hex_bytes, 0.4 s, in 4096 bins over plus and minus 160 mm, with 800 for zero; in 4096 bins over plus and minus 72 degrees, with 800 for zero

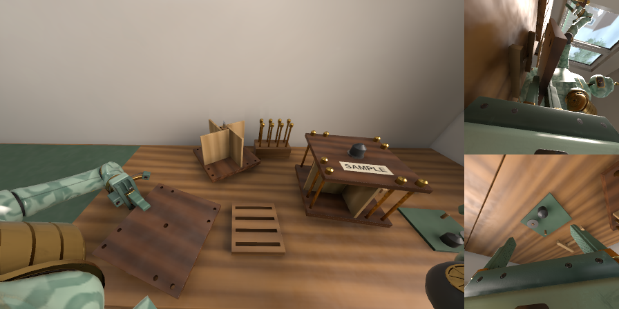R 583 311 172, 21 94 27, -81 1 59, 110. L -247 388 262, 82 8 -56, 7 -100 -3, 12. Base. Head 36 37. Camera 1214, 0 60 80, 100 0 0

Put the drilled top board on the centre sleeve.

8008008008008008000008859587E47B483E80AFFF800800800800800
